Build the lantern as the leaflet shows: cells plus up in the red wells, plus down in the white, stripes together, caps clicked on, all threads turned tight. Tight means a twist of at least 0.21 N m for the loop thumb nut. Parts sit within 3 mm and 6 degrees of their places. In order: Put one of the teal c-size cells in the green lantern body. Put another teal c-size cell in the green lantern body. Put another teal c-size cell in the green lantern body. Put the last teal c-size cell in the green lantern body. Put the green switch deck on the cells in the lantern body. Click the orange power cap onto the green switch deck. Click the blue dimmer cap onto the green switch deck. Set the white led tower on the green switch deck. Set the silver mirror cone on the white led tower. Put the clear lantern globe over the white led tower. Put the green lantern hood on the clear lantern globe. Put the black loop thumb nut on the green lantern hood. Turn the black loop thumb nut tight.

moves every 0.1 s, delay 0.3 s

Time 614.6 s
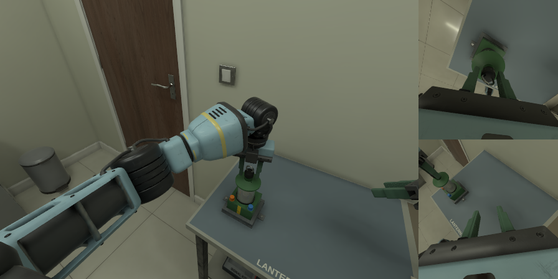C535 R603592328473575560591500541038e638565222 L531613360500600500598500482040e468567318

L500500500500446500500e503508497
L500500500500447500500
L500500499500447501500
L500500500500447501500
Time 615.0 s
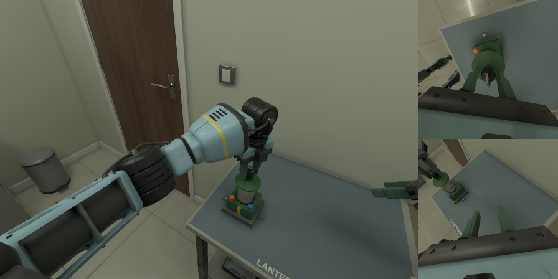C535 R603592328473575560591500541038e638565222 L531613360499600500581501559040e469569317

L500501500500447501500
L500500500500450501500
L500500500500469500500
L500500500500493500479
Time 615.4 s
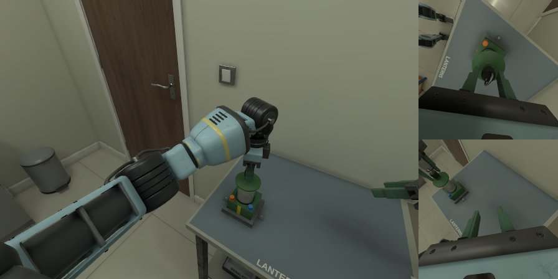C535 R603592328473575560591500541038e638565222 L531613360500600500513500599040e470572316

L500500500500521500500
L500500500500543499500
L500500500500552499500
L500500500500553500500e498497502
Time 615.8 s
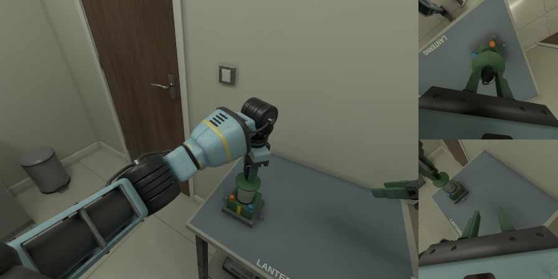C535 R603592328473575560591500541038e638565222 L531613360499600500481500598030e471573315

L500500500500553499500
L501500499500554499500
L501500499500554499500
L500500499500553499500
